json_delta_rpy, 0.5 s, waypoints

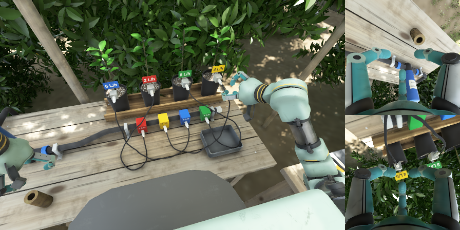R 511 -355 203, 81 14 -57, 32 71 62, 30, tips 0 -23 133, 20 12 132, -20 11 133. L 351 342 174, 5 11 -99, -89 46 1, 56, tips 0 36 137, 31 -18 138, -31 -18 137. Base. Camera 98 -17 635, 61 -15 -78, -23 -97 0

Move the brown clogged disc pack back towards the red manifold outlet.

{"right": {"position": {"x": 0.0, "y": -0.2, "z": 0.4}, "grip": 0.22, "thumb": {"thumb_x": 0.0, "thumb_y": -0.2, "thumb_z": -0.5}, "index": {"index_x": 0.1, "index_y": 0.0, "index_z": -0.1}, "middle": {"middle_x": -0.6, "middle_y": 0.4, "middle_z": 0.0}}, "left": {"position": {"x": -39.5, "y": 42.2, "z": -44.1}, "rotation": {"roll": 0.7, "pitch": -0.6, "yaw": 13.4}, "grip": 0.40, "thumb": {"thumb_x": 0.0, "thumb_y": 0.1, "thumb_z": 0.0}, "index": {"index_x": 0.5, "index_y": 0.5, "index_z": 0.0}, "middle": {"middle_x": -0.3, "middle_y": 0.3, "middle_z": 0.6}}, "base": {"forward": 0.0, "left": 0.1, "turn_left": 0.0}}
